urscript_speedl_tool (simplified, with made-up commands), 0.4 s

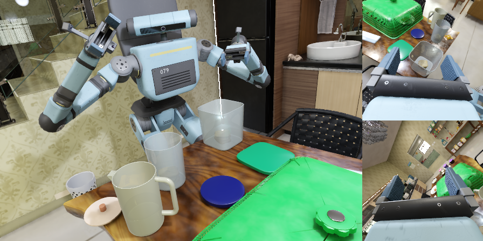R -223 2 726, 53 -24 -81, -51 68 -53, 94. L 217 191 1075, -34 33 -88, -93 2 37, 94. Camera 539, -5 39 92, 99 13 0

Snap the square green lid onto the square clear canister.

right: speedl(in_tool([-0.063, -0.177, 0.050, 0.94, 0.18, 0.16]), a=5)
right: rq_move(0)
left: speedl(in_tool([0.000, 0.000, 0.000, 0.00, 0.00, 0.00]), a=5)
left: rq_move(0)
